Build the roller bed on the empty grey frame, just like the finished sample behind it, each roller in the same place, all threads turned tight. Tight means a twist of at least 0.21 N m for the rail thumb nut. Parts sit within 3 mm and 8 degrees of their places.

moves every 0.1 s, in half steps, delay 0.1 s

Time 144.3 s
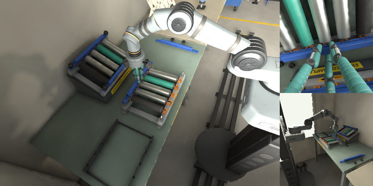C553 R477678409500600500504500400025e527578391

R500510500
R501508499
hold
hold
hold
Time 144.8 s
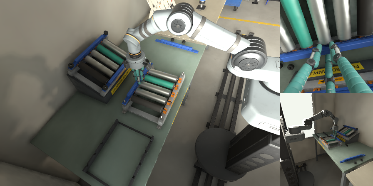C553 R477680409500600500504500400025e527579391

R500502500500500500511
hold
hold
R499500501
R500496503
R501476501500496500500
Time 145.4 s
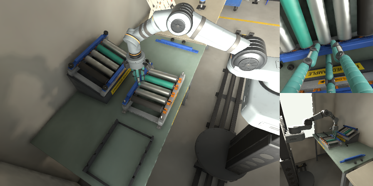C553 R477681409500600500504500400036e527579391

R506454506500488500500
R522446526501472499500
R542450551500458497500
R557472570499452499500
R564494583499448499500
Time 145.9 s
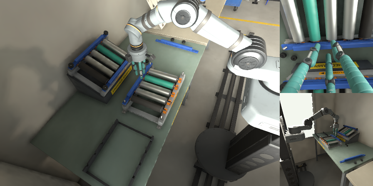C553 R482670414500600501524500403036e532572394

R567510583499448499500
R567518583499446499500
R569524581500446500500
R569528581500446500500
R566528581500448500500
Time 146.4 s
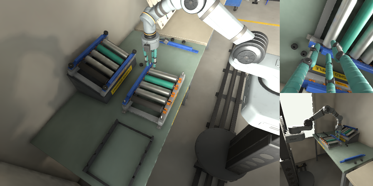C553 R500672437500600500568500426036e543569410

R566528581501446499500
R564528580501446499500
R564528580500448500500
R562526577500450500500
R556524568500454500500
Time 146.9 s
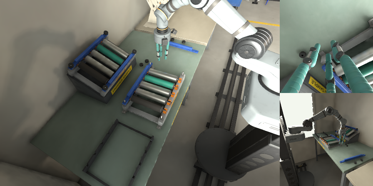C553 R518680460500600500595500468036e553573426

R539518548501468499500
R524512530501480499500
R510504513
R503500506
hold
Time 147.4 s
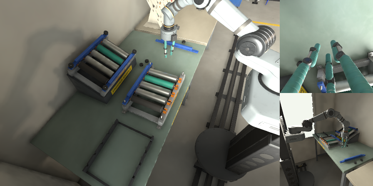C553 R527684472501600500600499495036e559578435

R500500500
B500499500
B500492500
B500479500
B500465500
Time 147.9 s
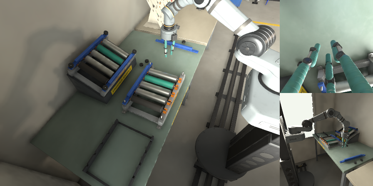C553 R528684473501600501600499495036e560578436

B500453500
R503502506499500501500 B499445500
B499441500
B500442500
B500447500
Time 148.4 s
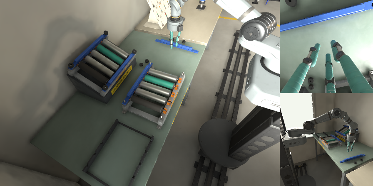C553 R542684499500600500600500495036e572578459

B500455500
B500467500
R499498496 B500481500
hold
hold
